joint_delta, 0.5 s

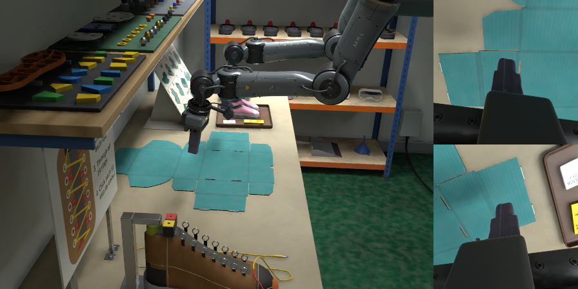R joints 15 0 -9 75 -8 -82 17, 538 -176 124, 13 0 -99, 0 -100 0, 0. L joints 14 -4 -3 75 21 -81 -17, 539 222 124, 14 0 -99, 0 -100 0, 0. Torso joints 694. Base. Camera 142 1486 739, 23 -88 -41, -97 -25 1

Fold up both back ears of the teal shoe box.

R499500501502499500500501 L500501498500501500501501 B525453573
